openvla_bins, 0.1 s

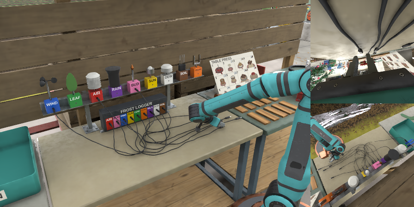R 370 113 1407, 71 29 65, -55 -35 76, 24. Camera 768, -4 -90 -44

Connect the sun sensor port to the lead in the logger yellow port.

128 130 129 128 128 128 56
